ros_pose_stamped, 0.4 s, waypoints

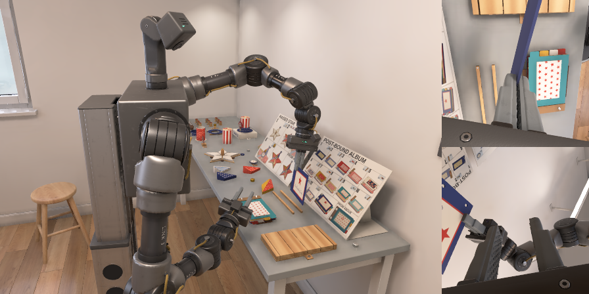R 348 47 168, 57 75 34, -82 51 25, 32. L 563 102 234, -14 -13 -98, -98 12 13, 1. Base. Camera 88 -984 731, 15 93 -34, 99 -15 1
right_pose: {position: {x: 0.3478, y: 0.0468, z: 0.1679}, orientation: {x: -0.186, y: 0.543, z: 0.458, w: 0.679}}
right_gripper: {position: 0.0323}
left_pose: {position: {x: 0.5630, y: 0.1021, z: 0.2341}, orientation: {x: 0.662, y: -0.744, z: 0.002, w: 0.097}}
left_gripper: {position: 0.0014}
base: {forward: 0.0000, left: 0.0000, turn_left: 0.000}

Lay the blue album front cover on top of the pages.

right_pose: {position: {x: 0.3586, y: 0.0624, z: 0.1756}, orientation: {x: -0.183, y: 0.545, z: 0.462, w: 0.675}}
left_pose: {position: {x: 0.4987, y: 0.2066, z: 0.2366}, orientation: {x: 0.533, y: -0.819, z: -0.002, w: 0.210}}
left_gripper: {position: 0.0000}
base: {forward: -0.0001, left: 0.0000, turn_left: 0.001}
